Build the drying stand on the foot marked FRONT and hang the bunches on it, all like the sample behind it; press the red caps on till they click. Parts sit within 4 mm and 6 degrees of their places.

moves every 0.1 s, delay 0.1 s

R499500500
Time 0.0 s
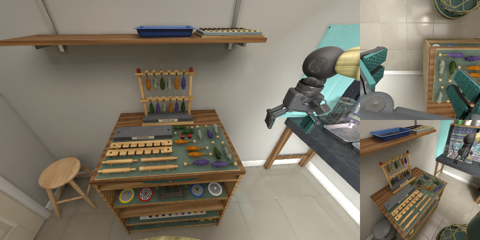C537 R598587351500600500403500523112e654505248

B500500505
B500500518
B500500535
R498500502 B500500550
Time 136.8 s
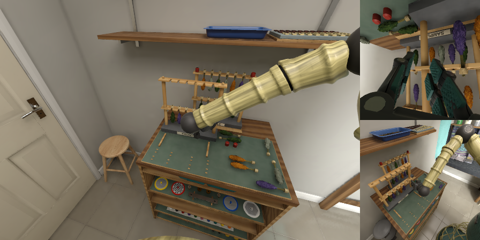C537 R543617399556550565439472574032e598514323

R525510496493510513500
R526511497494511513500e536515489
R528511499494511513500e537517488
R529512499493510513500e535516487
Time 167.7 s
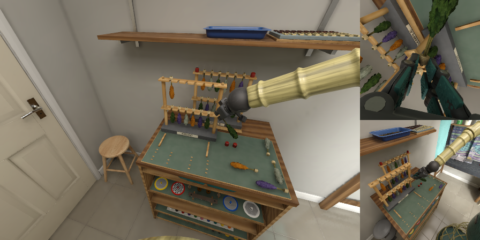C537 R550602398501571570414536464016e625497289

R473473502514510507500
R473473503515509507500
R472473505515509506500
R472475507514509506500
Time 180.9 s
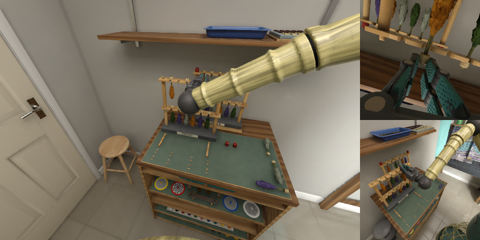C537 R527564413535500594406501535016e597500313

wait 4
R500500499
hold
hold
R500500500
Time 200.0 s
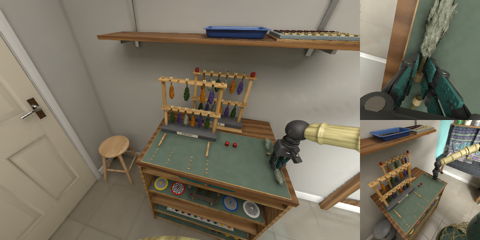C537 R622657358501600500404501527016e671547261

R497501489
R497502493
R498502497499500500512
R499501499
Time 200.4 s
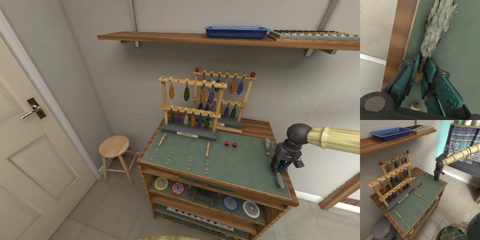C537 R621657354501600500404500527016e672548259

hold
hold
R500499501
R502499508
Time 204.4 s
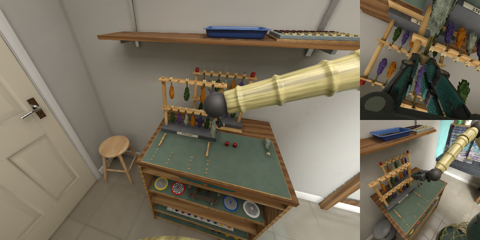C537 R540592397524552582403508524016e623509303

R457475520514500498500e457493524
R458476521514500498500e456494522
R458476522515501498500e454496521
R458476522515501498500e454498520
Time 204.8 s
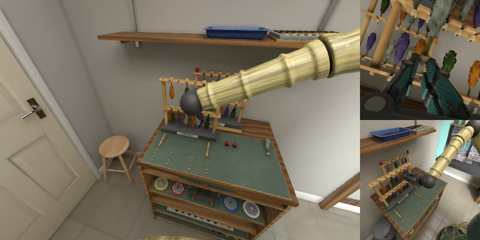C537 R522581407526534590404506526016e604505314

R458475523515500498500e454499518
R460475524515500498500e455500516
R466479521513501498500e460502514
R473483518511501499500
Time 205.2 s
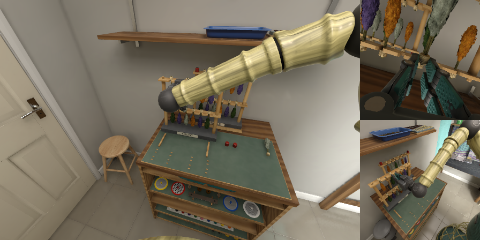C537 R504570417528512595404503528016e584505322

R482489513508500500500
R489493507505500499500
R496496503
hold
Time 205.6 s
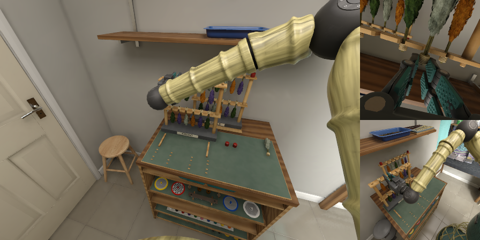C537 R495565423529500596404501529016e573505325

R500500500
hold
R500500500
R502499504
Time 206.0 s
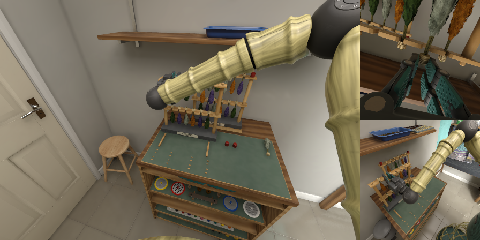C537 R495565424529500596404501529016e573505325

R504498510
R505499516
R505500518
R505500516
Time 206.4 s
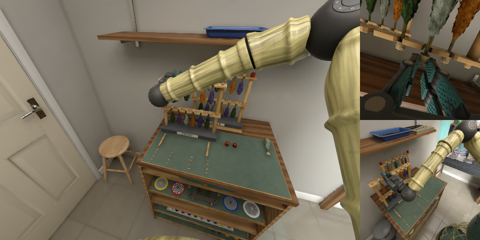C537 R497564430529500596404501529016e573507326

R504500512
R502502506
R500503502500500500512
hold
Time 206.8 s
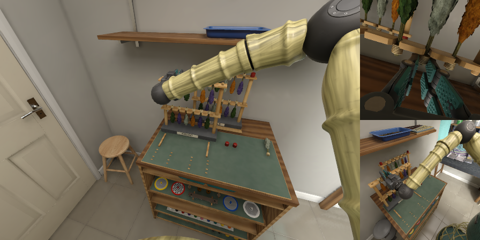C537 R498565433529500596404501529018e573508327

hold
hold
R499500498
R497499491e502500499
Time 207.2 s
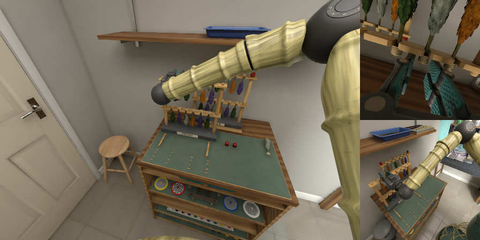C537 R498565433529500596404501529028e573508327

R495498483500500500504e502497497
R494497474498500500500e501492494
R495498469496501500500e502489492
R505504472490502500500e512490491
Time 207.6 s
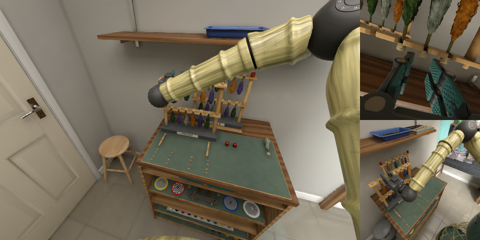C537 R495565424529502596404502529032e574506326

R518513479484502500500e523494490
R531520482482502502500e534498489
R538524482482502503500e541502489
R541525483483502503500e544505488
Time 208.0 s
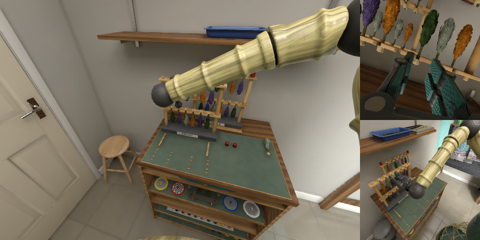C537 R507572414532527591405507531032e588504320

R543527483483502503500e545508487
R544527484484502504500e545510486
R544527485484502505500e544511486
R544527485485502505500e543513485
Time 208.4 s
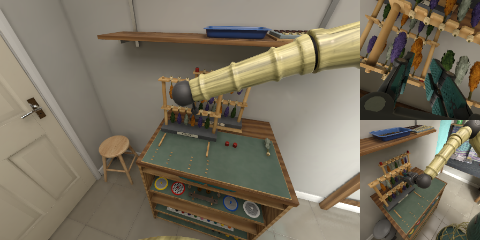C537 R523583407532546583405509531032e602506315

R544527485486502504500e542514483
R544527485486502504500e541515482
R544526486486502505500e540516481
R544527486487502505500e539517480
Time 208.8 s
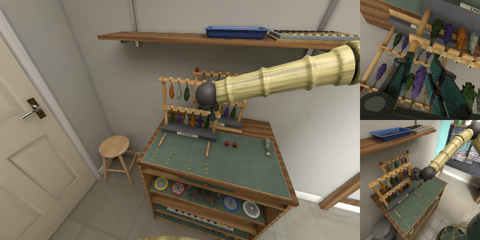C537 R542595400530565570406509532032e621513308

R544528486487502505500e537519479
R543527486487502505500e535519478
R544526486487502505500e534520477
R544526486487502505500e533520477
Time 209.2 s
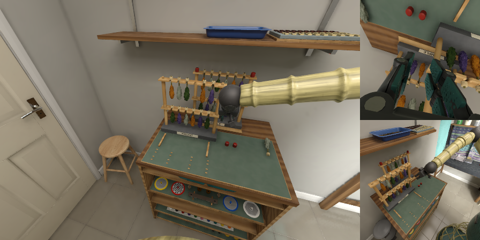C537 R561607394526579555406508533032e638520298

R544526486487502505500e531521477
R543527486488502506500e529521477
R543527486488502506500e527521477
R543526486488502505500e524521478
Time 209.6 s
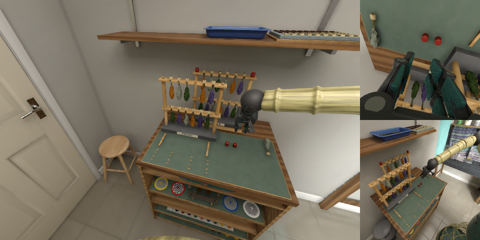C537 R580619387519590539406505534032e651530288

R543526485487502505500e522522479
R543526485488503506500e520521479
R543526486488503506500e518521481
R543526486488502506500e516521482
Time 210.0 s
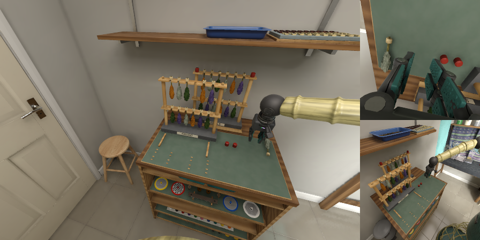C537 R599630381512597521407503537032e661539278

R541526486488502506500e514520484
R537522487489502506500e511517487
R530518488491502505500e509515490
R520512492494502503500
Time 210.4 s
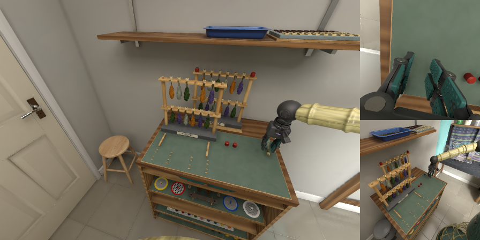C537 R616641375502600504408500539032e667548271

R511507496496501501500
R504503498
hold
hold
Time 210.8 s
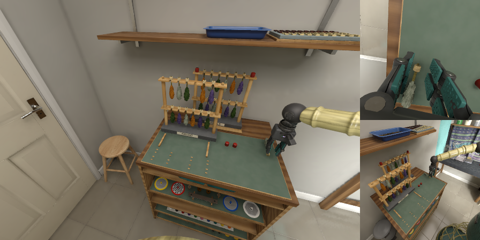C537 R621644373500600499408500540032e669551269

hold
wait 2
R499499501
hold
hold
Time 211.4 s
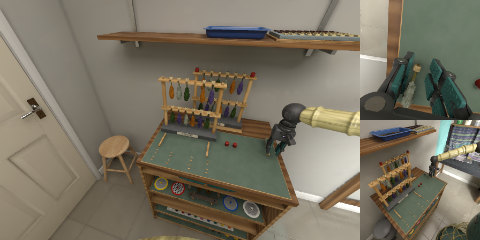C537 R621644373500600499408501540032e669551269

hold
R499509500
R500520501
R500525501500501500500
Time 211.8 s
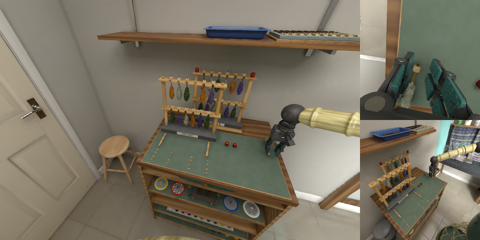C537 R621648373500600499408501540032e669552271

R500524501e500511506
R500518500
R500512500
R499507500
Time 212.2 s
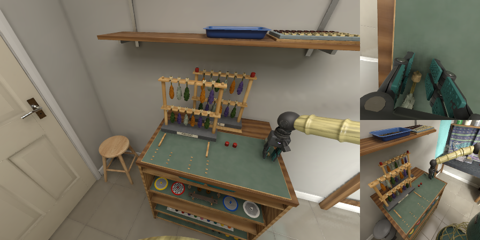C537 R621656373500600499409501541032e668555273

R499503500
hold
R500500499500500500482
hold
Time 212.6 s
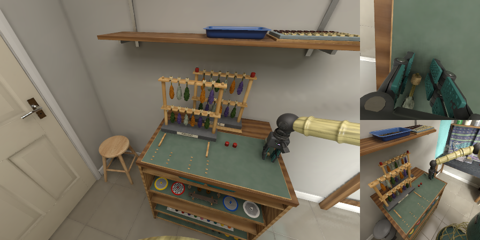C537 R621657373500600499409500541032e669555273

R499499500
hold
R499498500
R500490500
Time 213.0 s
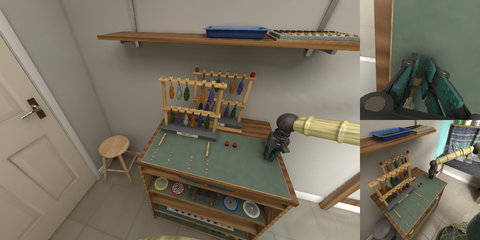C537 R621657373500600499409500541016e669555273

R500482500
R498480500500502504500
R496483500500505509500
R495486501500508513500e508509486
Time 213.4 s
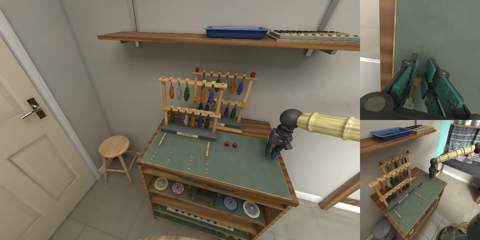C537 R621650373494600500410495544016e670553269

R494489501500509515500e509513485
R492490501501510516500
R489489501501511516500
R487487502501511516500
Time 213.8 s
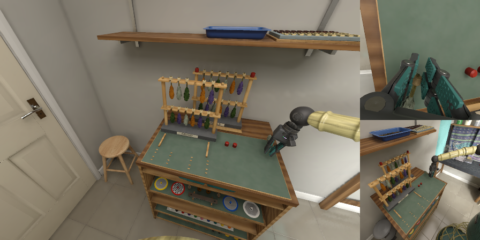C537 R618646374474597503420477555016e672558264

R486486503501511515500
R484487503502511515500
R482487503502511515500
R481486503502511515500
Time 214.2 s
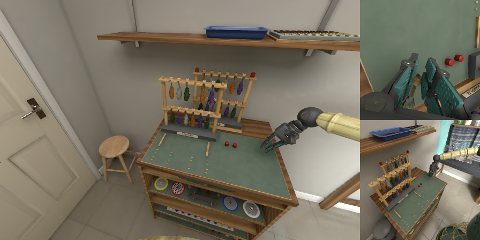C537 R611640375454588511437459566016e675561259

R480485504502511515500e505511488
R479484504502512515500e505511487
R478484504502512515500e504509489
R476483505502512515500e504508489
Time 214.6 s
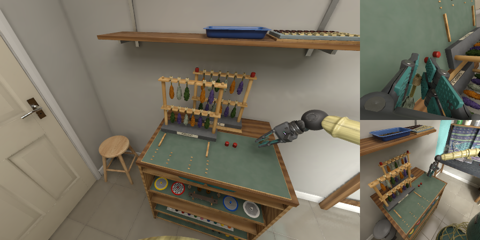C537 R603633377439576523460446574016e677564254

R475483506502513515500e503507491
R474483506502513514500e503506491
R473482506502513514500e502506494
R473482506503513514500e502505494
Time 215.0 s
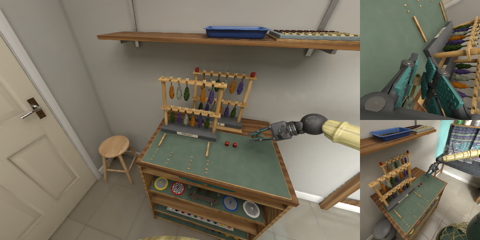C537 R592626380430561537487438578016e678567250

R472482506503513513500e501505497
R472481507502513513500e500501500
R471480508502514513500e499497503
R470480508503514513500e498493506
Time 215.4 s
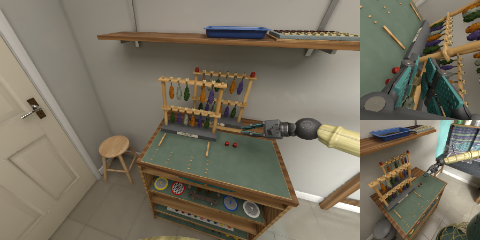C537 R581618384429546553515436575016e678568249

R470480508503514513500
R469480509503514513500
R468480509502514512500
R468479510502514512500
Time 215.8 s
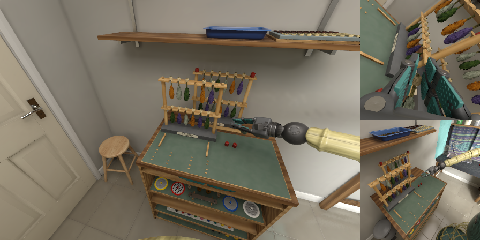C537 R566609388436529571546440565016e674556257

R470478510502514512500
R471479510502515512500
R471480511502515512500
R470479512502515511500
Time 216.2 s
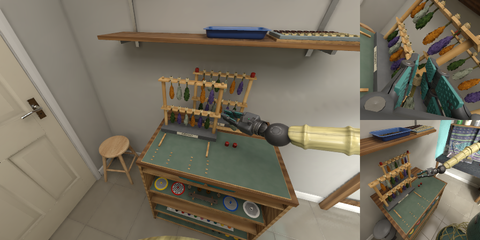C537 R554599393449515585569448551016e665541272

R470478513502515511500
R470478512502515511500
R471479513501515511500e466481540
R472478514501515511500e462482540
